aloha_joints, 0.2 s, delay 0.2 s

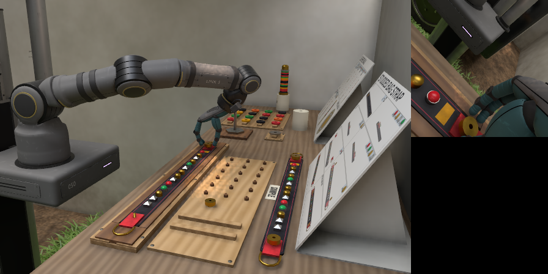R joints -7 71 57 45 -27 110 -134, 443 243 818, 0 1 -100, -100 -2 0, 26, tips 13 20 105, 20 59 105, 6 59 105. Torso joints 432. Base. Camera 778 -741 1140, -32 91 -28, 94 33 1
[-0.125, 1.231, 0.998, 0.783, -0.467, 1.914, -2.343, 0.33, 0.013, 0.020, 0.105, 0.020, 0.059, 0.105, 0.006, 0.059, 0.105, 0.432, 0.000, 0.000, 0.000]

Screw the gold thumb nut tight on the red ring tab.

[-0.129, 1.234, 0.995, 0.776, -0.468, 1.917, -2.342, 0.27, 0.013, 0.024, 0.105, 0.020, 0.056, 0.105, 0.006, 0.057, 0.106, 0.432, 0.000, 0.000, 0.000]
